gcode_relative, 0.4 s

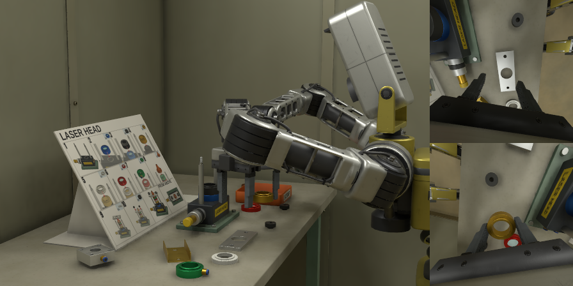R 368 -69 64, -1 0 -100, 89 45 -1, 55. L 381 132 96, 0 0 -100, -94 35 -1, 66. Base. Camera -50 1498 441, 33 -93 -14, -94 -33 0

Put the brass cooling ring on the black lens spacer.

T1 G91 G1 X24.6 Y58.4 Z40.6 A0.1 B-0.3 C-19.9 S45.5
T2 G91 G1 X-12.9 Y78.4 Z-23.4 A0.0 B-0.2 C-13.1 S66.1
